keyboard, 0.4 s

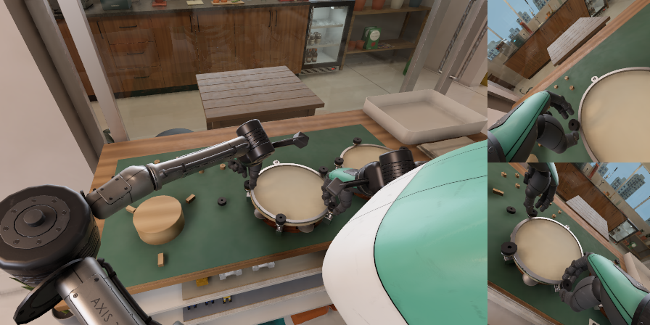R 214 486 418, 0 100 0, -25 0 97, 16, tips 17 32 124, 24 63 125, 6 64 125, -10 42 57, -22 41 51. L 11 471 500, 0 100 0, 22 0 -98, 31, tips 15 -24 124, 24 -70 125, 6 -70 125, -10 -40 66, -21 -39 59. Base. Camera 569, -1 64 77, 100 1 0

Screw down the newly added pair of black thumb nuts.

R> e7 x15 thumb -1 0 -1 ring 0 1 -1 L> q7 x1
